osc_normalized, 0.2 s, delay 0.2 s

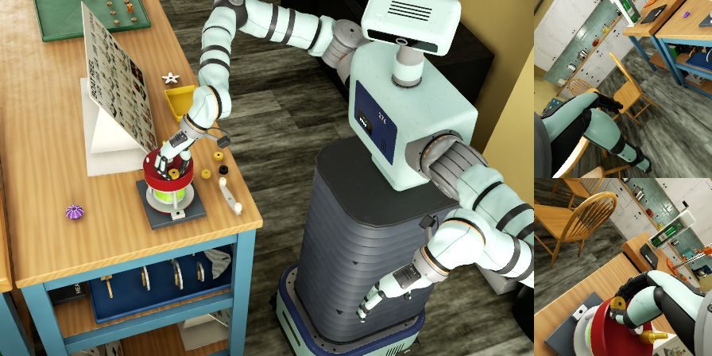R 587 -81 155, -1 -1 -100, 100 1 -1, 17, tips 13 26 104, 20 55 105, 5 56 105. L 356 448 249, 0 0 -100, -100 0 0, 81, tips 13 10 103, 18 -89 104, 3 -90 105. Base. Camera 854 865 1188, -33 -60 -73, -91 40 8

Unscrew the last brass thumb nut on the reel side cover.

[0.004, -0.002, 0.002, -0.001, -0.004, 0.690, 0.97, 0.009, 0.035, -0.015, -0.005, -0.018, -0.008, -0.001, -0.018, -0.008, 0.000, 0.003, -0.001, 0.000, 0.000, 0.000, -1.00, 0.000, 0.000, 0.000, 0.000, 0.000, 0.000, 0.000, 0.000, 0.000, 0.000, 0.000, 0.000]
